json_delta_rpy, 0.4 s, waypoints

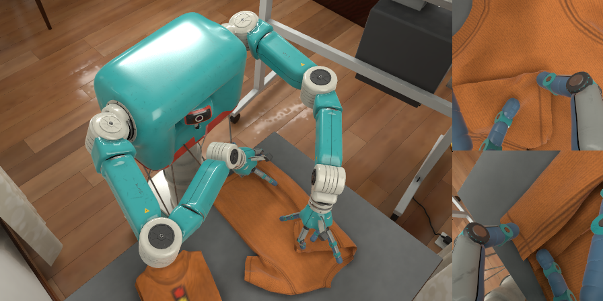R 313 35 808, 9 61 -79, -13 -78 -61, 30, tips 0 -21 123, 92 0 112, 0 23 124, -96 0 108. L 585 -75 820, 15 -35 -92, -15 -93 33, 30, tips 0 22 123, 96 0 108, 0 -21 123, -96 0 108. Base. Camera 703 -545 1841, -39 44 -81, 75 66 0

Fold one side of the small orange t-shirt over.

{"right": {"position": {"x": -2.6, "y": -18.8, "z": 3.9}, "grip": 0.25, "thumb": {"thumb_x": 0.0, "thumb_y": -0.1, "thumb_z": 0.0}, "index": {"index_x": 3.9, "index_y": 0.0, "index_z": -3.9}, "middle": {"middle_x": 0.0, "middle_y": -0.4, "middle_z": 1.0}, "ring": {"ring_x": 0.0, "ring_y": 0.0, "ring_z": 0.2}}, "left": {"position": {"x": -5.1, "y": -13.7, "z": 2.7}, "thumb": {"thumb_x": 0.0, "thumb_y": 0.4, "thumb_z": 0.1}, "index": {"index_x": -0.6, "index_y": 0.0, "index_z": 0.2}, "middle": {"middle_x": 0.0, "middle_y": -0.6, "middle_z": -0.6}, "ring": {"ring_x": 0.0, "ring_y": 0.0, "ring_z": 0.2}}}
